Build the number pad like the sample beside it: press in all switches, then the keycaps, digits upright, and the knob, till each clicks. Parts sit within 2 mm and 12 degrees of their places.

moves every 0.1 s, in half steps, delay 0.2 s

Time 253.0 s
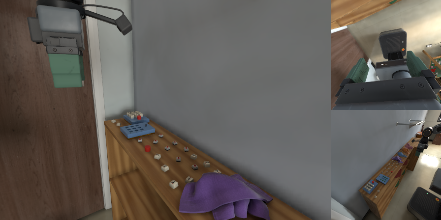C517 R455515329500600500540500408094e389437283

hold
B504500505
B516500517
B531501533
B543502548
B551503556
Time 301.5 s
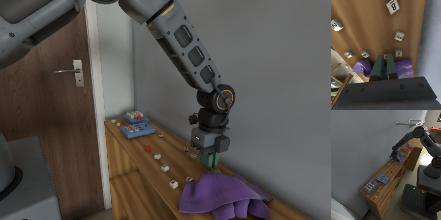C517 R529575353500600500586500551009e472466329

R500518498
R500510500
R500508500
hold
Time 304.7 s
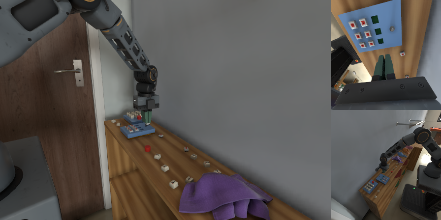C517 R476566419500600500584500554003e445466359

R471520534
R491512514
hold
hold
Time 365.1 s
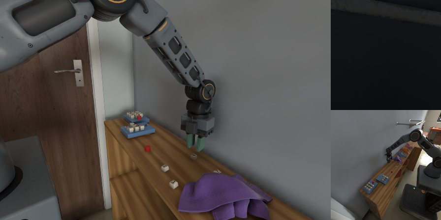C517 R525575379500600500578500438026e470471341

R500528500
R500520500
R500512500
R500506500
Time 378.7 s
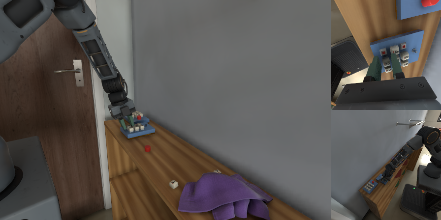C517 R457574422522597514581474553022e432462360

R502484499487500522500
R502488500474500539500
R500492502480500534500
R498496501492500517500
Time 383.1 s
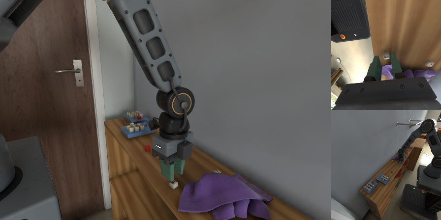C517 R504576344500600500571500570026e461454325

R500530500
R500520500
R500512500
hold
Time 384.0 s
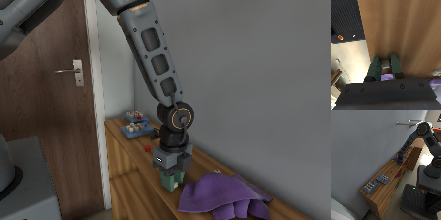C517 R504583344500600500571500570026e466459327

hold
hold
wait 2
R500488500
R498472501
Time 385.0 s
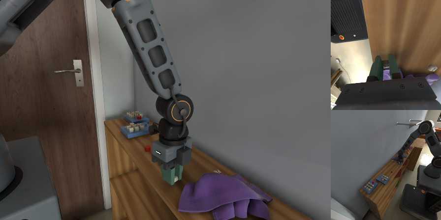C517 R503578345500600500571500570017e463456326

R443468596506506493500
R440476599508508494500
R440484599507506496500
R442488599507506496500
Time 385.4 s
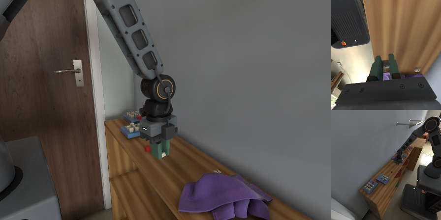C517 R493569362505600503574495567017e451450331

R441492601508506494500
R440494601506506493500
R439496603506508493500
R439500603508508494500
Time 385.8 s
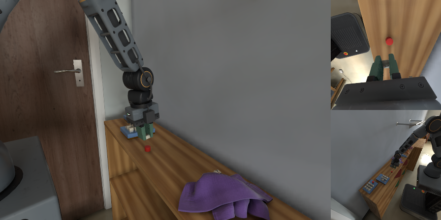C517 R480566383510599507577488563017e443449339

R441504601508506494500
R441506603506506493500
R440510599506506493500
R443516596506506493500
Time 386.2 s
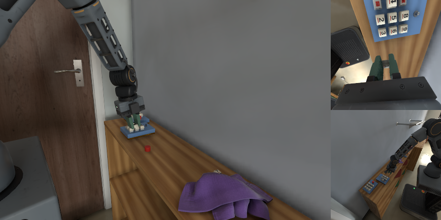C517 R466566406516598511579481558017e436453349

R462520567505504495500
R479520538503502497500
R491512514502502499500
R499504504
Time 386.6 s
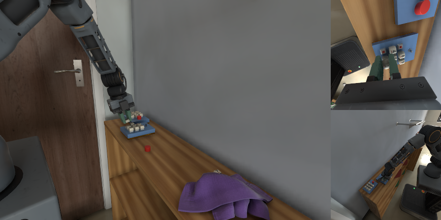C517 R455569425521597513580475554017e430460360

hold
hold
R500504500
R500510500
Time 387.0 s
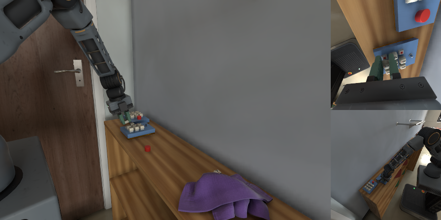C517 R454571427522597514581474553017e429462361

R502512500
R502512500
R500508498
R500506498500500500510
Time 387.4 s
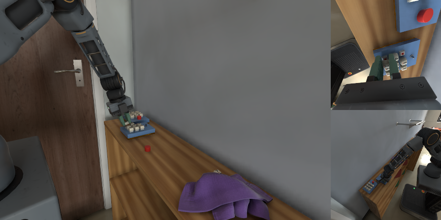C517 R454573427522597514581474553017e430463362

R500504500500500500504
hold
hold
R502498500
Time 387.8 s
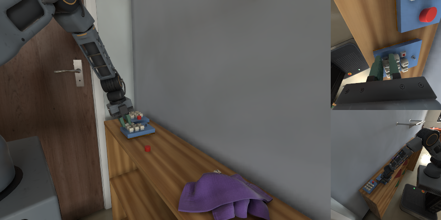C517 R454574427522597514581474553017e430464363

R500490500
R500484498497500503500
R500486498485500521500
R502488500474500541500
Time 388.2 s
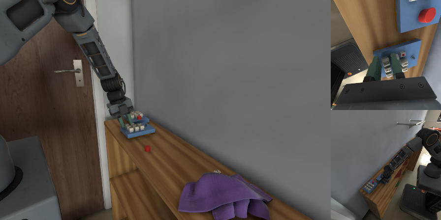C517 R454573427522597514581474553023e430463363

R499492504480498534500
R498496501492498515500
hold
hold
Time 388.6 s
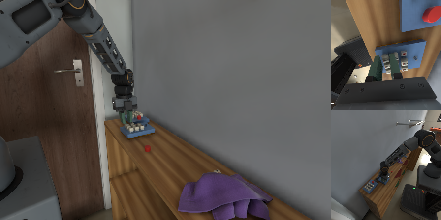C517 R454571427501600500583499555021e434466364

R493502496
R484502490
R484504490
R491510494
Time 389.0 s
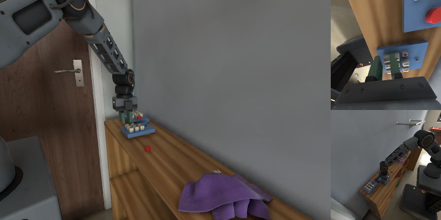C517 R453571427500600500583500555021e434466364

R495516497
R499520498
R500520500
R500526500
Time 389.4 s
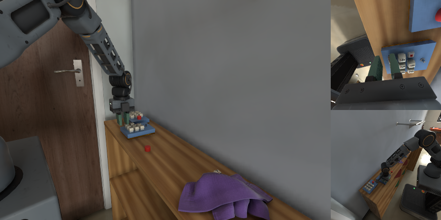C517 R451573425500600500583500555021e433466364

R499528498
hold
hold
R499500498
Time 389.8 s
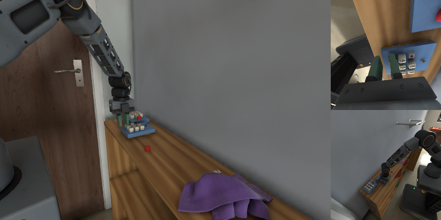C517 R451573425502600501583498555021e433466364

R501476496497500503505
R515464487499502504500
R535466471
R562478453500504500500
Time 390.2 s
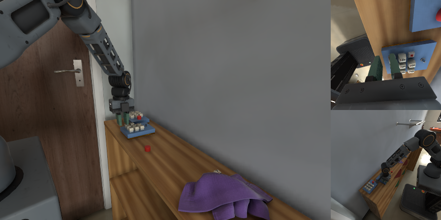C517 R451571425501600500583499555021e433465363

R580482437500506500500
R588488430
R591494429500504500500
R591498427500506500500
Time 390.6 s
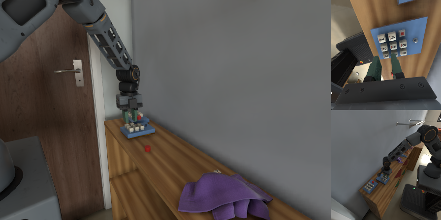C517 R463565415500600500585500553026e438460356

R593498427498506500500
R590500431499506498500
R592502429500506498500
R591504427500506500500
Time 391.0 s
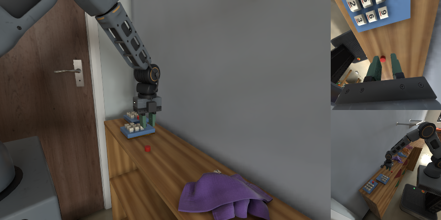C517 R483564399499600500587501549026e447457348

R591506427498506500500
R590508431498504500500
R590510431500506500500
R591512429500506498500
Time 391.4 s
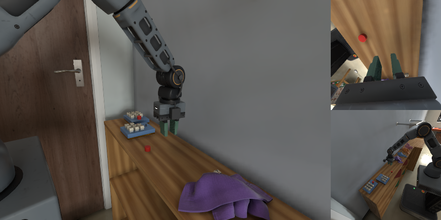C517 R504565383499600500589500545026e457458341

R588516430499504498500
R588522430498506500500
R583526435500506500500
R558528454
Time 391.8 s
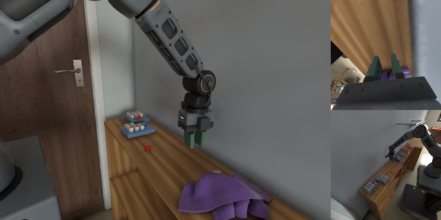C517 R524568368500600500591500542026e467464335

R530524476
R512514493499502498500
R502504499
R498502501500500500500
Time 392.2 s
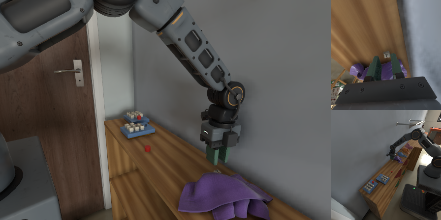C517 R537574358499600500592501540026e476471331

R500500502
hold
hold
hold
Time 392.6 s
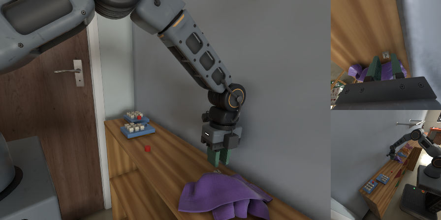C517 R538574357500600500592500539026e476472331

R498508500
R498518500500498500500
R498530500
R500536500
R500530500
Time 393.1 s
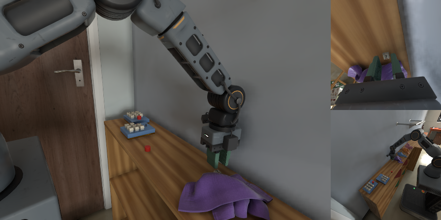C517 R537576357500600500592500540026e477473331

R500518500
R500510500
R500508500
hold
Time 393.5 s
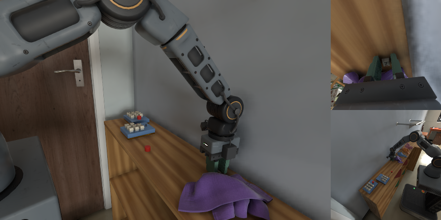C517 R537582357500600500592500540026e479476332

hold
R500498500500500500474
hold
hold
hold
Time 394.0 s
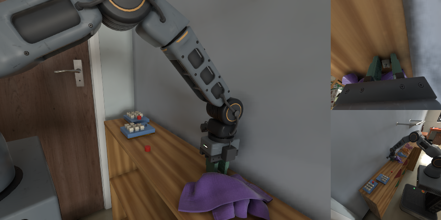C517 R537583357500600500592500540026e479477332

hold
hold
hold
hold
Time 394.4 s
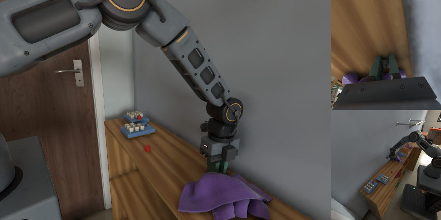C517 R537583357500600500592500540017e479477332

R500488500
R498472501
R489460510500506498500
R476454525500514498500
R452454555501528496500
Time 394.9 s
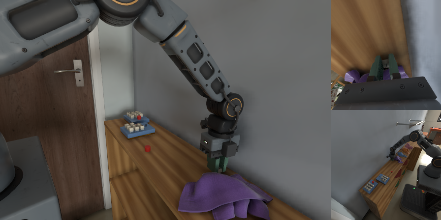C517 R537579358500600500592500539017e478475332

R430458578502540492500
R418466590502546492500
R418476590502546492500
R417484592500548492500
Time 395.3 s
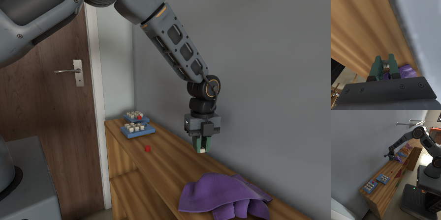C517 R525570371505600500599495516017e469466335

R417488594500550492500
R415490593500550492500
R417492592500548492500
R417496594497548493500
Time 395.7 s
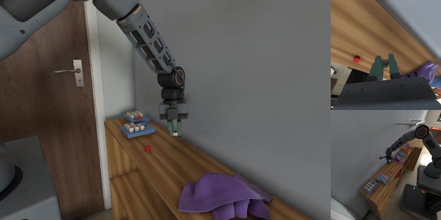C517 R506566391512599497597488480017e457461345

R417500592496548493500
R417504592496550493500
R417506592497550493500
R415512591495548495500
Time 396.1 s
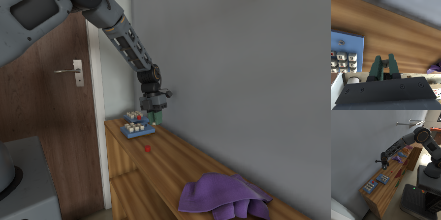C517 R487565412516598489582481447017e447464356

R421518584495544495500
R445522561497534497500
R470520534498520500500
R489512514500508500500
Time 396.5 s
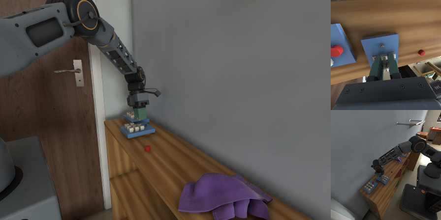C517 R469568431515597480558475423017e439476369

hold
hold
hold
hold
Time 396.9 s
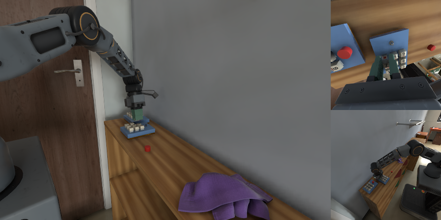C517 R466571434514597478553474419017e437482373

R500506500
R502512500
R502514500
R500512500
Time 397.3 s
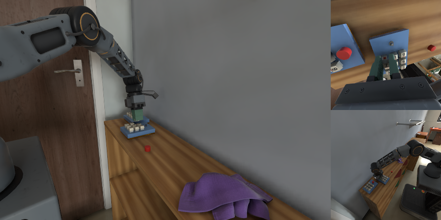C517 R466571434514597478553474419017e438482373

R500508500
R500506500500500500510
R500504500500500500504
R500500500
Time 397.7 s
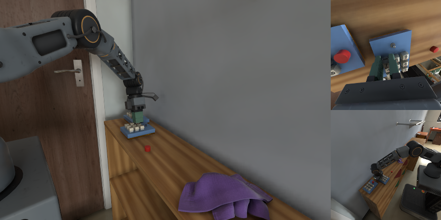C517 R467574434514597478553474419017e438484374

hold
R500498500
R500492500
R500484500503500503500
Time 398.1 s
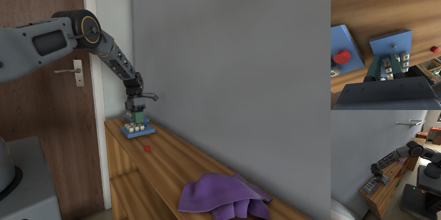C517 R466574434514597478553474419022e438484374

R500484498525500516500
R500488498543500528500
R503490497532500520500
hold
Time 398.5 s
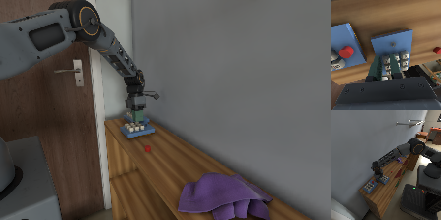C517 R466571434506599491555489417021e439479371

hold
hold
R494502509
R488504518
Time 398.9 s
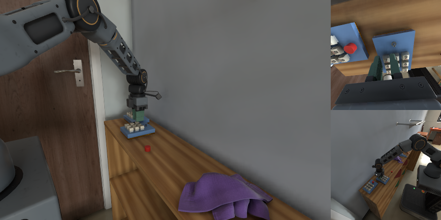C517 R467570434500600500555500417021e441474367

R488506516
R494508509
R497514505
R500518502
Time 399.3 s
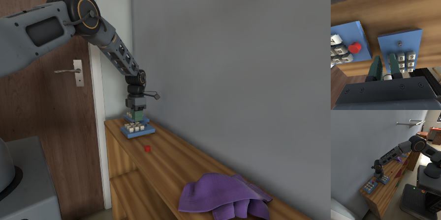C517 R465572437500600500555500417021e440476369

R500518500
R500526498500500502500
hold
R500526498
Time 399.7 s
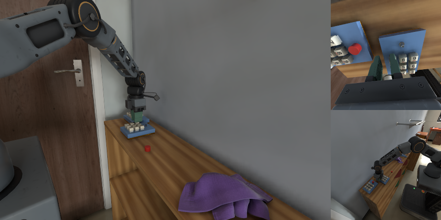C517 R464573437501600500555500417022e440477370

hold
hold
R500506500
R503488497502500500509
R509478478
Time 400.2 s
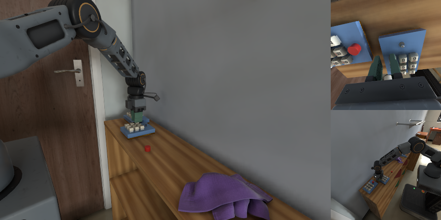C517 R464573437500600499555499417021e440478370

R520474451
R533484419
R543492395
R548496384
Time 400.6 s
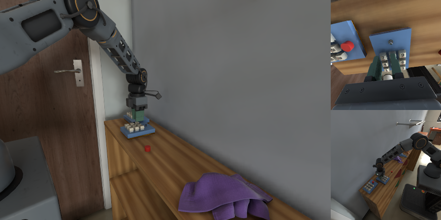C517 R468569429500600500555500417029e441472366

R548502384
R548510384
R544516389
R531522419
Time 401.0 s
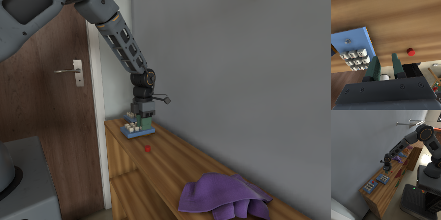C517 R478569404500600501555501417030e445460353

R516522457
R508514483
hold
hold
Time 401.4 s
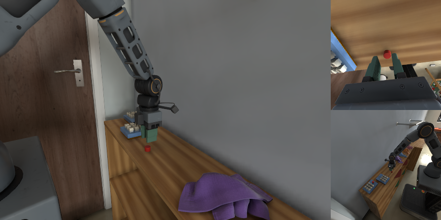C517 R484573389500600500555501417030e450457346

hold
hold
R500510502
R500520502
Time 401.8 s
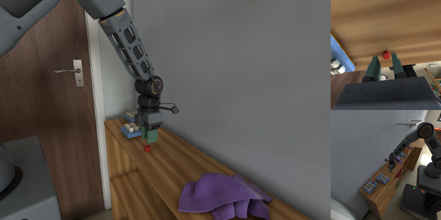C517 R484573389500600500555500417030e450458346

R501530502
R502534500
R500530500
R500520500
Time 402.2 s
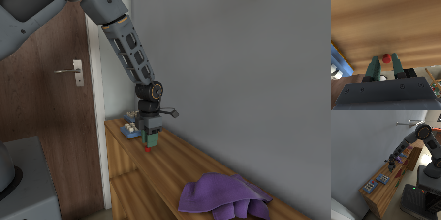C517 R484578389500600500555500417030e452460348

R500510500
R500506500
hold
hold
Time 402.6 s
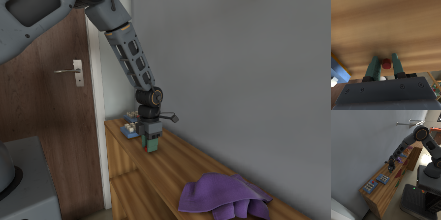C517 R484582389500600500555500417030e453463350

R500500500500500500470
hold
hold
hold
hold
